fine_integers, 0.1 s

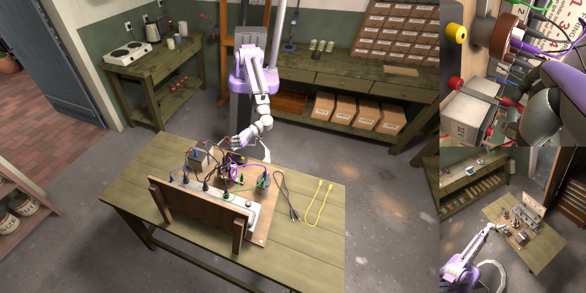R 638 -79 983, -9 -92 -38, 99 -11 4, 0, tips 18 36 103, 19 59 104, 7 33 75, -8 29 69, -17 30 61. Base. Camera 1401 -17 1762, -69 -10 -72, -12 99 -2
63833,-7858,98262,15983,13842,-10299,0,1807,3583,10318,1912,5949,10442,671,3269,7532,-774,2935,6869,-1689,3038,6098,0,0,0

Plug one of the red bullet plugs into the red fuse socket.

63760,-7870,96641,15772,13694,-10498,0,1801,3752,10172,1971,5531,10237,670,3280,7513,-791,2928,6760,-1601,3067,6210,-11,9,0
